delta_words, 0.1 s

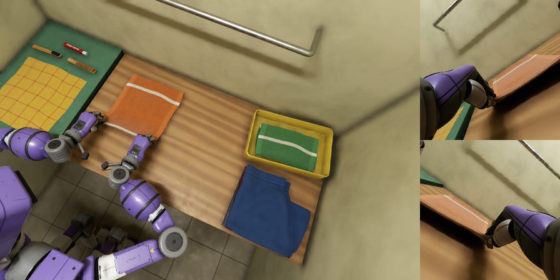R -219 926 319, 21 85 49, 33 -53 78, 0, tips 16 39 125, 21 50 126, 4 48 126, -13 46 121. L -419 925 405, 20 85 49, -33 53 -78, 0, tips 14 -36 125, 21 -48 125, 4 -48 126, -13 -47 122. Base. Camera 987, 5 94 33, 100 -5 0

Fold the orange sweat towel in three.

R left 4 down 12 near 8 tipnear 1t505543476i498477488m501487492 L left 4 down 12 near 9 tipnear 1t507457476i497523488m501513492 B500500500
